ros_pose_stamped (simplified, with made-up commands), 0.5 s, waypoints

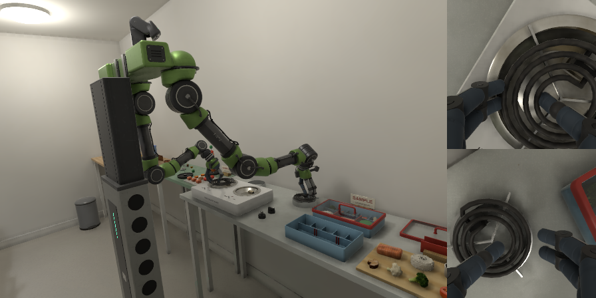R 686 -343 932, 12 -12 -99, -42 -91 6, 39, tips 0 -29 145, 12 27 146, -12 28 147. L 491 204 949, 12 11 -99, 49 -87 -3, 38, tips 0 27 145, 12 -27 147, -12 -28 146. Base. Camera -402 -1064 1429, 60 78 -18, 78 -62 -9
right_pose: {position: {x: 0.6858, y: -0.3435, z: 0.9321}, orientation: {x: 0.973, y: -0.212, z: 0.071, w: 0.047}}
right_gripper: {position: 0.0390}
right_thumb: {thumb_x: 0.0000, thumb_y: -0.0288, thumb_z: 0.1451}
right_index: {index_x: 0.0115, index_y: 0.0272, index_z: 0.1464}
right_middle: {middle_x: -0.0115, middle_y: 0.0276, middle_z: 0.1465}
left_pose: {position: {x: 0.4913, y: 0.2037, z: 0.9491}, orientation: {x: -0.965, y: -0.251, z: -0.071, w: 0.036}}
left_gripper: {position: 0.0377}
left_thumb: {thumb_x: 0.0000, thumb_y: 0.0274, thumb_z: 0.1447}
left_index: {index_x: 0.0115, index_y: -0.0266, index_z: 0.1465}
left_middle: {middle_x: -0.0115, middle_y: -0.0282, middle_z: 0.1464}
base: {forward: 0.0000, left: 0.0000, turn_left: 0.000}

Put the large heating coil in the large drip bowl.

right_gripper: {position: 0.0386}
right_thumb: {thumb_x: 0.0000, thumb_y: -0.0288, thumb_z: 0.1450}
right_index: {index_x: 0.0115, index_y: 0.0273, index_z: 0.1463}
right_middle: {middle_x: -0.0115, middle_y: 0.0272, middle_z: 0.1464}
left_pose: {position: {x: 0.4959, y: 0.2010, z: 0.9690}, orientation: {x: -0.965, y: -0.251, z: -0.067, w: 0.035}}
left_gripper: {position: 0.0473}
left_thumb: {thumb_x: 0.0000, thumb_y: 0.0330, thumb_z: 0.1451}
left_index: {index_x: 0.0115, index_y: -0.0322, index_z: 0.1466}
left_middle: {middle_x: -0.0115, middle_y: -0.0339, middle_z: 0.1465}
